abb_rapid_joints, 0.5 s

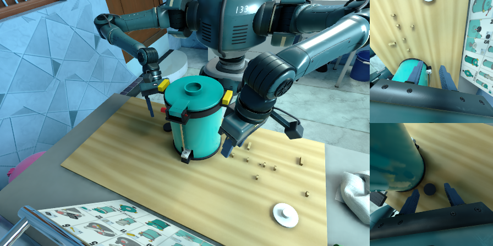R joints 89 61 -102 131 -117 56 38, 414 -149 99, 39 33 -86, 64 -77 0, 63. L joints 110 30 -112 71 -60 78 101, 567 164 200, 1 -20 -98, 91 -40 9, 41. Torso joints 360. Base. Camera 874 213 583, -62 -36 -70, -42 90 -9
T_ROB_R: MoveAbsJ [89.1,60.8,-101.6,131.1,-116.9,55.6,38.4], vmax, fine, tool0;
T_ROB_R: g_MoveTo 63.1;
T_ROB_L: MoveAbsJ [110.0,30.1,-112.3,70.7,-60.4,77.8,100.5], vmax, fine, tool0;
T_ROB_L: g_MoveTo 41.4;
Set_torso [360.2];
Set_base [0.0,0.0,0.0];

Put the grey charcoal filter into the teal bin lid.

T_ROB_R: MoveAbsJ [83.8,51.6,-104.4,128.3,-128.2,61.4,57.7], vmax, fine, tool0;
T_ROB_L: MoveAbsJ [101.1,33.7,-116.6,62.1,-69.4,76.3,72.7], vmax, fine, tool0;
Set_base [-0.1,0.1,0.0];
